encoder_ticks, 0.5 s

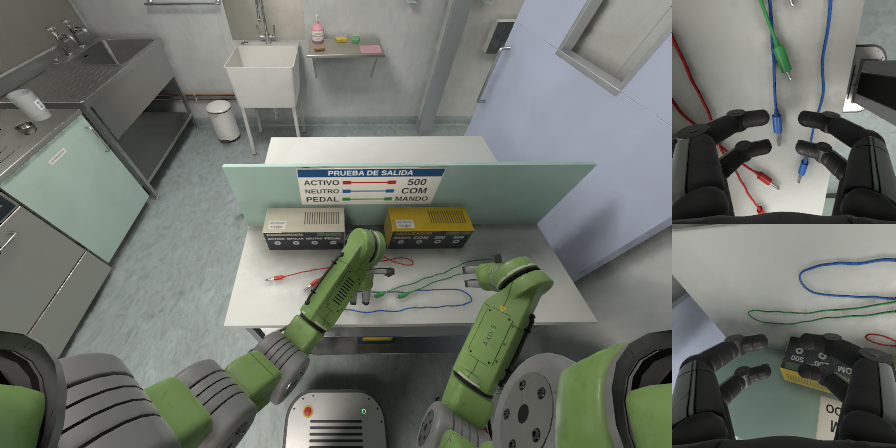R joints 33 -28 39 107 148 102 25, 433 -426 158, 47 -31 -82, 8 95 -32, 30, tips 19 -23 131, 18 23 131, -18 23 131, -18 -23 131. L joints -37 13 11 82 130 134 165, 435 -72 49, 0 0 -100, -100 5 0, 27, tips 18 21 130, 18 -22 130, -18 -21 130, -18 21 130. Torso joints 847. Base. Head 0 52. Camera 107 -2 807, 61 0 -79, 0 -100 0
2418,1734,2497,3271,3729,3209,2337,30,19,-23,131,18,23,131,-18,23,131,-18,-23,131,1624,2200,2168,2984,3526,3578,3921,27,18,21,130,18,-22,130,-18,-21,130,-18,21,130,847,0,0,2048,2047,2640

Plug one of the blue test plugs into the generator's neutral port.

2418,1735,2497,3270,3729,3209,2337,30,19,-23,131,18,23,131,-18,23,131,-18,-23,130,1629,2243,2093,2903,3636,3401,3963,22,18,20,130,18,-20,131,-18,-20,130,-18,20,131,847,0,0,2048,2047,2640
